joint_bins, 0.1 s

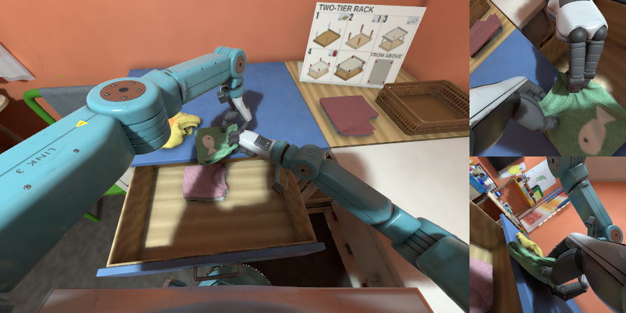R joints 37 33 -48 111 50 -23 -18, 515 0 832, 45 51 -74, 31 68 66, 1, tips 15 42 122, 17 58 125, 5 58 125. L joints 96 -11 -94 25 97 -81 -49, 595 18 819, -10 49 -86, -6 86 50, 22, tips 15 -28 124, 21 -65 126, 4 -66 126. Torso joints 212. Base. Head 0 55. Camera 181 0 1254, 57 0 -82, 0 -100 0

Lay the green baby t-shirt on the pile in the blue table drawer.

128 128 128 128 128 128 128 0 128 128 128 128 128 128 128 128 128 128 125 128 122 128 127 126 38 128 128 128 128 128 128 128 130 128 128 128 128 128 128 128
